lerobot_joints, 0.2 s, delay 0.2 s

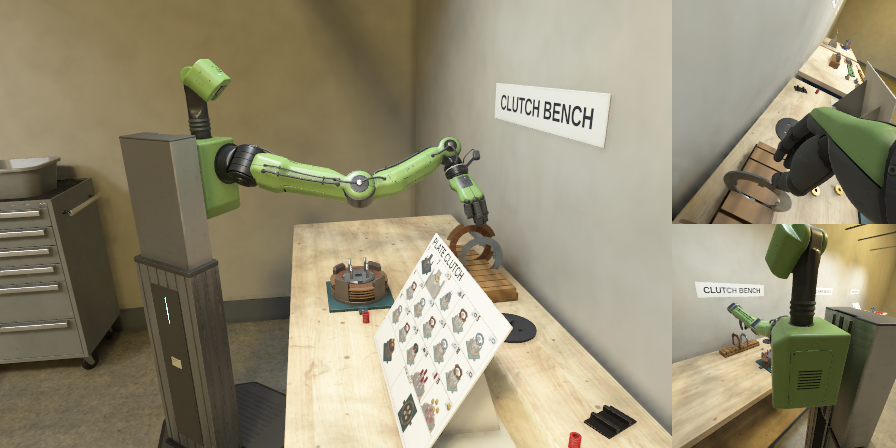R joints 50 65 49 -103 90, 355 -778 196, 15 -17 -97, -75 -66 0, 13, tips 15 33 125, 24 61 126, 6 61 125, -10 40 66. Torso joints 684. Base. Camera -956 -1197 646, 78 54 -32, 56 -83 -5
{"j1.pos": 49.6, "j2.pos": 64.5, "j3.pos": 48.7, "j4.pos": -102.8, "j5.pos": 90.2, "grip.pos": 14, "thumb_x.pos": 14.7, "thumb_y.pos": 32.6, "thumb_z.pos": 124.6, "index_x.pos": 24.0, "index_y.pos": 60.7, "index_z.pos": 125.7, "middle_x.pos": 6.3, "middle_y.pos": 60.5, "middle_z.pos": 125.4, "ring_x.pos": -10.4, "ring_y.pos": 40.3, "ring_z.pos": 66.1, "t1.pos": 683.6, "forward.pos": 0.0, "left.pos": 0.0, "turn_left.pos": 0.0}

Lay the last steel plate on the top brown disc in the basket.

{"j1.pos": 49.3, "j2.pos": 64.1, "j3.pos": 47.7, "j4.pos": -101.7, "j5.pos": 90.7, "grip.pos": 13, "thumb_x.pos": 14.7, "thumb_y.pos": 32.8, "thumb_z.pos": 124.6, "index_x.pos": 23.9, "index_y.pos": 61.2, "index_z.pos": 125.5, "middle_x.pos": 6.3, "middle_y.pos": 60.5, "middle_z.pos": 125.4, "ring_x.pos": -10.4, "ring_y.pos": 41.0, "ring_z.pos": 65.3, "t1.pos": 679.6, "forward.pos": 0.0, "left.pos": 0.0, "turn_left.pos": 0.0}
